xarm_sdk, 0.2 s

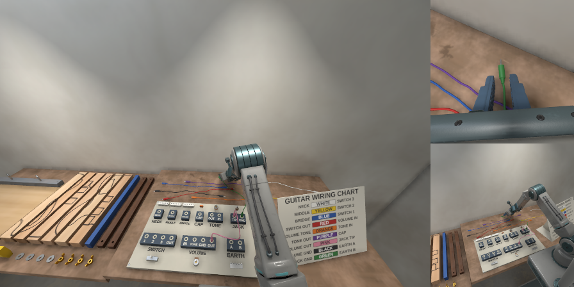R 740 142 56, 58 36 -73, 54 -84 1, 21. Base. Camera 12 155 769, 85 5 -53, 6 -100 0
arm.set_servo_cartesian([740.3, 142.2, 55.6, 179.4, -43.0, 32.9])
arm.set_gripper_position(165)
base.move(0.0, 0.0, 0.0)

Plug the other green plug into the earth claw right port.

arm.set_servo_cartesian([756.4, 154.5, 36.2, 179.7, -42.5, 34.1])
